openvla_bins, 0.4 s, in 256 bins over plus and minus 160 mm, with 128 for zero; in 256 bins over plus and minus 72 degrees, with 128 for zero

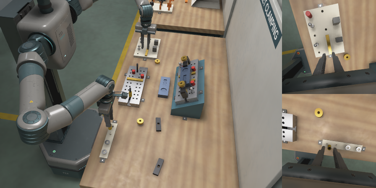R -159 138 1276, -1 69 73, -17 71 -68, 35. L 29 -315 1690, -1 70 72, 98 16 -15, 26. Base. Camera 1936, 1 -69 -72

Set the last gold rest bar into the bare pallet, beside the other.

128 128 128 128 128 128 70 135 129 154 128 127 128 51 128 128 128
